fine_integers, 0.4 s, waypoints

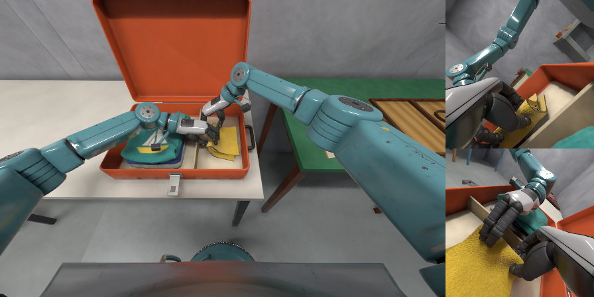R 588 36 58, -4 0 -100, 0 100 0, 15, tips 14 31 124, 21 61 125, 4 62 125. L 511 42 58, 5 -49 -87, 1 87 -49, 16, tips 15 -30 125, 21 -61 125, 4 -61 125. Base. Head 0 54. Camera 174 0 492, 58 0 -81, 0 -100 0
58762,3645,5810,-38,-31010,74,1531,1410,3124,12446,2128,6117,12472,392,6192,12504,51099,4190,5774,-95,29950,-7767,1564,1542,-3047,12489,2142,-6097,12529,399,-6124,12541,0,0,0,13,9508

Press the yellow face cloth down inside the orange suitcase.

58763,3744,5909,-42,-31016,-96,2281,1501,2834,12444,2132,6573,12511,398,6559,12506,51111,4204,5767,-102,29946,-7770,2308,1560,-2731,12447,2083,-6536,12587,368,-6564,12577,54,30,0,-10,9500
